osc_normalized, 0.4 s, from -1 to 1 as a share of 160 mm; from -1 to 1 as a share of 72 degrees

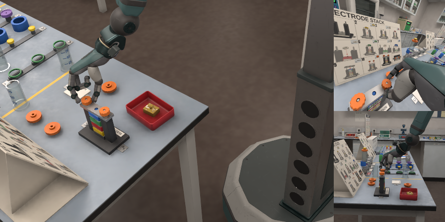R 281 644 984, -27 37 -89, 80 60 0, 13, tips 5 29 122, 16 70 124, 7 44 63. Base. Camera -609 1089 1826, 56 -45 -69, -70 -71 -10

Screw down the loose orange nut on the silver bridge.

[-0.011, 0.008, 0.002, -0.195, -0.272, 0.397, 0.77, 0.010, -0.006, 0.003, 0.000, -0.017, 0.000, 0.000, 0.000, 0.000, 0.000, 0.000, 0.001]
